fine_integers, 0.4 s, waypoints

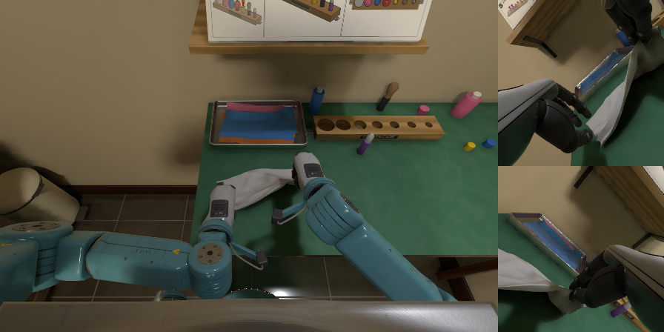R 429 -122 853, 32 -1 -95, 95 -2 32, 0, tips 14 38 125, 21 48 125, 3 47 126. L 370 51 824, 40 1 -92, -92 -3 -40, 15, tips 12 -31 122, 24 -62 127, 0 -61 127. Base. Head 0 57. Camera 134 0 1360, 54 0 -84, 0 -100 0
42888,-12188,85255,20594,20252,3359,0,1360,3781,12488,2129,4816,12495,324,4721,12560,37039,5078,82447,-20274,19596,-4063,1548,1153,-3085,12197,2418,-6158,12690,37,-6108,12731,0,0,0,-12,10003

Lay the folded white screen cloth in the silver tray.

42879,-12188,85253,20596,20250,3363,0,1998,7556,10526,1839,2485,11177,570,3428,11792,36355,4300,80933,-19891,18781,-4748,2430,1370,-2652,12350,2230,-6667,12621,237,-6658,12618,17,1,0,-19,10003
